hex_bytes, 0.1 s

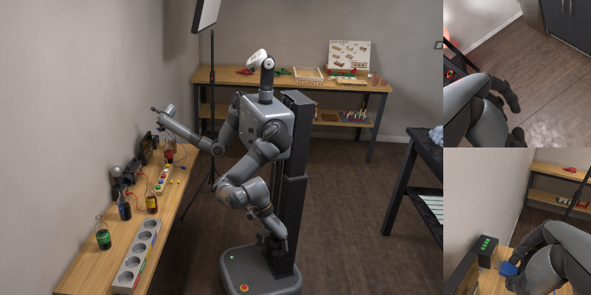R -361 878 1808, -42 90 8, 21 2 98, 11, tips 17 32 123, 25 63 125, 6 57 124, -13 42 56. L 162 834 788, -24 96 -11, -95 -22 23, 10, tips 17 -28 108, 26 -65 109, 6 -44 75, -13 -41 67. Base. Camera 1084, 0 49 87, 100 -1 0

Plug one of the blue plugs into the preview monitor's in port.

7F47B08A3800800800FFF800800800800800800800800800800800800800800800800800800E5A800800800800800800800800800800800800800800800
